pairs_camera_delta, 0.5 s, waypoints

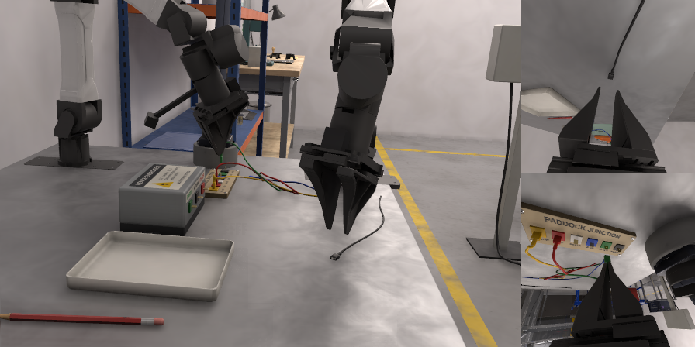R -85 -49 1023, 39 81 43, -44 -25 86, 3. L 109 69 706, -26 96 -7, 83 19 -52, 24. Camera 1168, 4 -96 -28

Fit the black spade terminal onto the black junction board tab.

R: position x=+1 y=+7 z=+2 rotation rx=+0.8 ry=+0.3 rz=+0.1 grip=-3 | L: position x=-1 y=+9 z=+0 rotation rx=-0.3 ry=+0.5 rz=-0.1
